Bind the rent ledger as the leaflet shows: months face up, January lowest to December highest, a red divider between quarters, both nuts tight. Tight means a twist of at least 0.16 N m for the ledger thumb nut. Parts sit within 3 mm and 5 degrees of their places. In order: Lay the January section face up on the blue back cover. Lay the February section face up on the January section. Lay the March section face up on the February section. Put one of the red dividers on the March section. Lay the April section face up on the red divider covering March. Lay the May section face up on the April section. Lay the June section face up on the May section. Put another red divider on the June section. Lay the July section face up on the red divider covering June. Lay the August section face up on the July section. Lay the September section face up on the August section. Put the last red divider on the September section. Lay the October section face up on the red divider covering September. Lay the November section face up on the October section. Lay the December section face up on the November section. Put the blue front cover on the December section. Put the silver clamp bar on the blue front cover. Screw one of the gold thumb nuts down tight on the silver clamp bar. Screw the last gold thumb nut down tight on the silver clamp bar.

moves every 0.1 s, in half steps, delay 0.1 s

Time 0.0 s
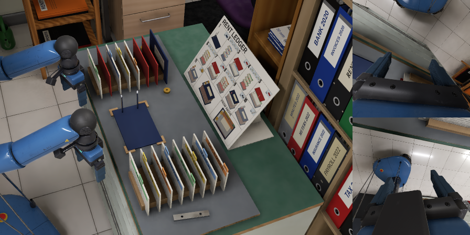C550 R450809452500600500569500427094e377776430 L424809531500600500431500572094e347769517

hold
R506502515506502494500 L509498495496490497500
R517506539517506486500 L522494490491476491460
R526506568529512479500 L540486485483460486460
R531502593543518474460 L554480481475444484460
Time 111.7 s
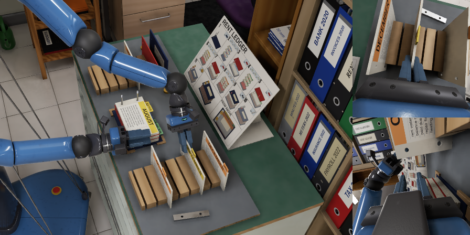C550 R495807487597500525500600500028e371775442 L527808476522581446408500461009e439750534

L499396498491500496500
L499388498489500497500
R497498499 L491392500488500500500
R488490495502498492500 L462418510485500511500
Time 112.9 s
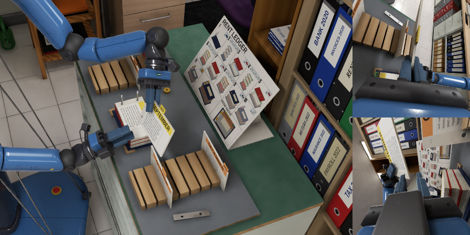C550 R477795482586458529539591515028e365774441 L491774487493565424420451466009e420765547

R447462484512494464500 L408492528484500537500
R459454488511496466500 L422494525485502531500
R481446495511496471500 L442496519489502522500
R517438506506498483500 L468498509493500513500
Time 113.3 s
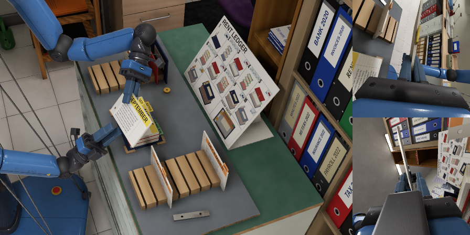C550 R467785479571436528559576525028e366775442 L474773493479553418434431472009e411770551

R546436518
R551446522501500497500 L500500500
R542458518
R524476510
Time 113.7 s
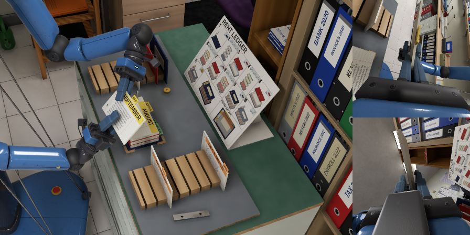C550 R475773483567431527564572527028e370775443 L471773493478551417437428473009e410770551

hold
hold
R499498498500500500472
hold
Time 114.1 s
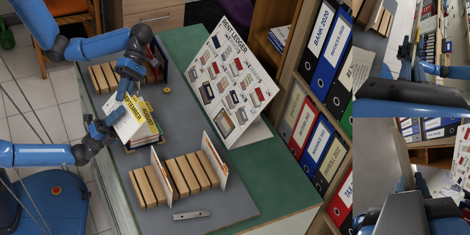C550 R477771483567431527564572527028e371775443 L471773493478551417437428473009e410770551

R500500500
hold
hold
hold
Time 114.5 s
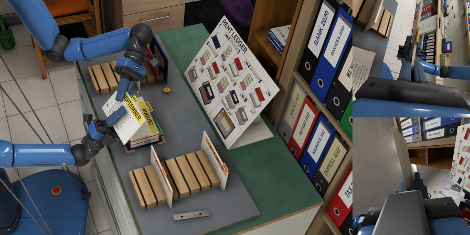C550 R477771483567431527564572527009e371775443 L471773493478551417437428473009e410770551

L500498500500500500513
hold
hold
hold
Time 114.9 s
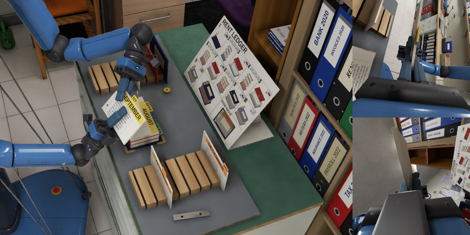C550 R477771483567431527564572527009e371775443 L471773493478551417437428473018e410770551

hold
hold
R497502499 L501498502
R487516498499500503500 L512488514
R477530499498502508500 L527480531500500496500
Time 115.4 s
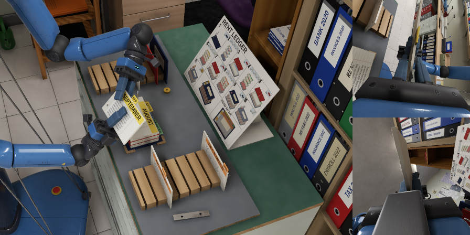C550 R476773483568432527563573527009e370775443 L472772495478551417437428473022e411770552

R485536518494504517500 L545492553505498484500
R500536537491504525500 L557514569509494475500
R508532546489506529500 L557528578510494469500
R509532550488506532500 L554534584514496467500
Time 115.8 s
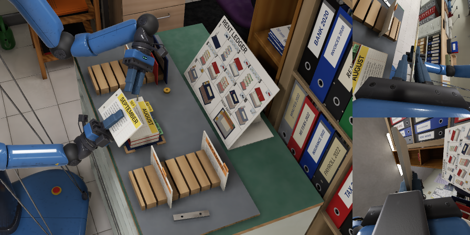C550 R475780488577443528553582522009e367775439 L482772506487556418428438468022e415768555

R509532548488506532500 L549536587515498466500
R509532548488506532500 L544536590516498468500
R509532548488504532500 L539536595520500470500
R507532549490504531500 L536534597521500472500
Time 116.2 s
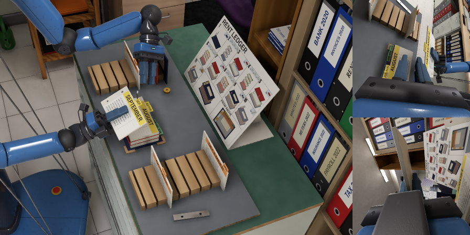C550 R477787499590466528532594512009e368774436 L492780526503566425416461462022e416768561

R506532547490506531500 L531532600522502474500
R509534548488506532500 L524532601526504476500
R517536548489504529500 L518532602525504479500
R527540544491504525500 L512530599524504482500
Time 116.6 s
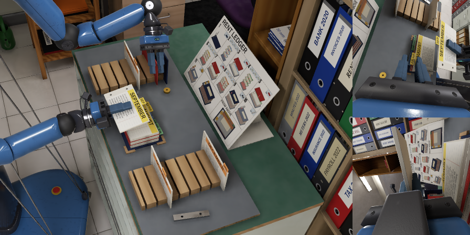C550 R479794509596490526510599503009e374775438 L499788548515576437410485459022e416767566

R532536533495502516500 L506524584522506486500
R532526521 L503518563516504488500
R521514509 L501510531509502495500
L499502507
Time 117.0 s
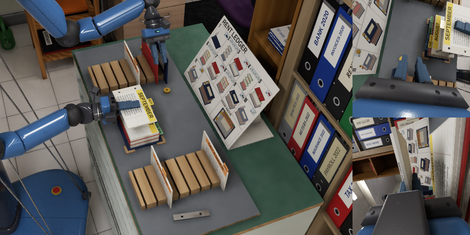C550 R486801516597500525500600500009e379776444 L500793564522582447408499461022e416767569

L499498498502500499500
hold
hold
hold
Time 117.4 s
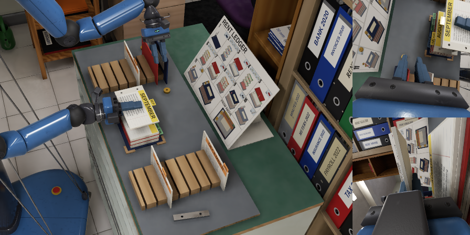C550 R486801516597500525500600500009e379776444 L500792564522583448408500461022e416767569

hold
R500498500
hold
hold
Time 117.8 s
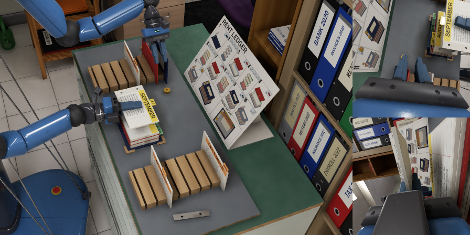C550 R486801516597500525500600500009e379776444 L500793564522583448408500461022e416767569

hold
L496518509503500501500
R500500500 L492538518506500503500
R500502500 L489558525509500504500
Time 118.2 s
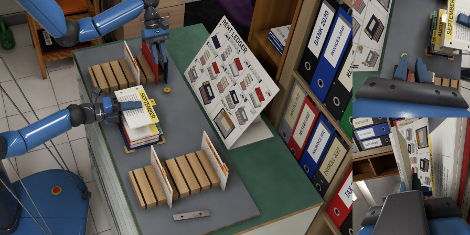C550 R486801516597500525500600500009e379776444 L499797566521584450408500461022e415767569

R500504500 L489568529509500504500
R500504500 L488562527509500504500
R500506500 L491546521508500502478
R499510498 L495524512
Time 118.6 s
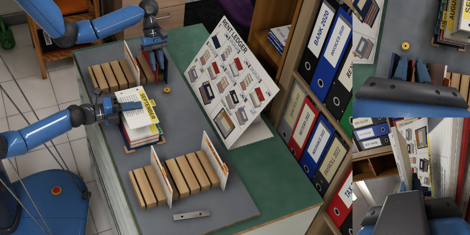C550 R486802516597500525500600500009e379776444 L497810572518587455408500462022e413768569

R499510498 L497506504503500501500
R500506500
hold
hold
